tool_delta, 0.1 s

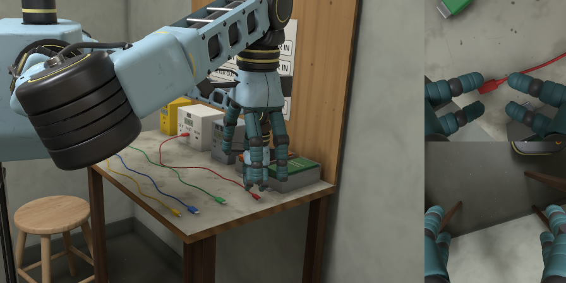R 66 237 642, 0 100 0, -29 0 96, 112, tips 19 -66 131, 19 66 131, -19 66 131, -19 -66 131. L 121 502 1104, -3 100 0, -2 0 100, 22, tips 19 19 109, 19 -19 109, -19 -19 109, -19 19 109. Base. Camera 520, 1 32 95, 100 -2 0

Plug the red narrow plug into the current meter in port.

R500500500500500500500 L503503497498501548500t500500500i500500500m500499499r500500500 B500500500
